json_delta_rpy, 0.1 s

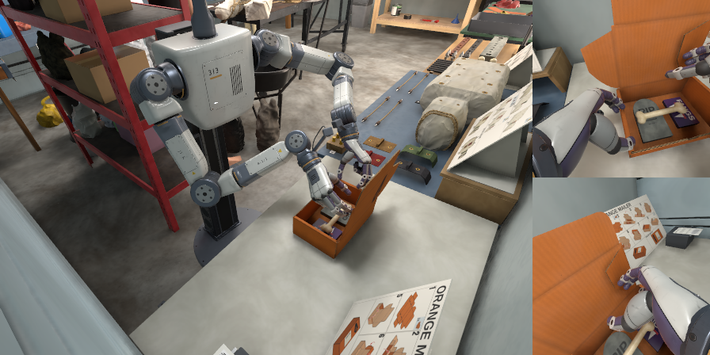R 604 23 933, 65 41 -64, 54 -84 0, 62, tips 15 8 124, 24 85 126, 6 85 125, -10 40 66, -21 39 59. L 526 169 873, 5 -51 -86, -98 -17 5, 57, tips 16 -11 124, 24 -82 126, 6 -83 125, -10 -40 67, -22 -39 60. Base. Camera 901 -547 1555, -57 51 -65, 70 72 -5

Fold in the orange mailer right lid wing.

{"right": {"grip": 0.66, "index": {"index_x": -0.1, "index_y": 1.0, "index_z": -0.2}}, "left": {"position": {"x": -0.2, "y": 0.5, "z": -0.2}, "grip": 0.57}}
